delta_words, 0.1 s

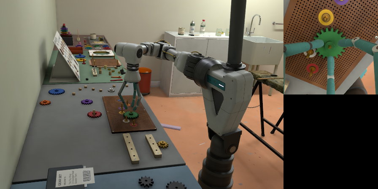R -23 564 1225, 0 100 0, 97 0 23, 33, tips 0 -23 200, 20 11 200, -20 12 200. Base. Camera 625, 2 37 93, 100 -6 0

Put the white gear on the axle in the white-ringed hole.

R left 28 up 24 away 16 tipaway 0 close 1t500500500i499500500m500500500 B500500500
